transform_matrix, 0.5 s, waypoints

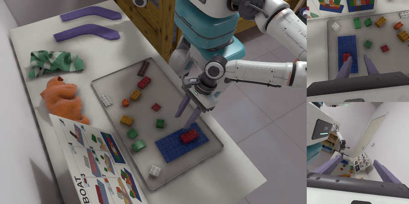R 347 -195 396, 21 97 -7, 91 -17 38, 128. L 356 338 67, 37 1 -93, 6 -100 1, 46. Base. Camera 668 667 814, -28 -50 -82, -88 48 0
right matrix: -0.354 0.911 0.212 0.347 0.143 -0.171 0.975 -0.195 0.924 0.375 -0.070 0.396; gripper: 0.128
left matrix: 0.928 0.056 0.369 0.356 0.055 -0.998 0.014 0.338 0.369 0.007 -0.929 0.067; gripper: 0.046
base: 0.000 0.000 0.000

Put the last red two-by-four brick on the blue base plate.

right matrix: -0.354 0.911 0.212 0.347 0.143 -0.171 0.975 -0.195 0.924 0.376 -0.070 0.396
left matrix: 0.906 0.299 0.300 0.373 0.285 -0.954 0.088 0.135 0.313 0.006 -0.950 0.071
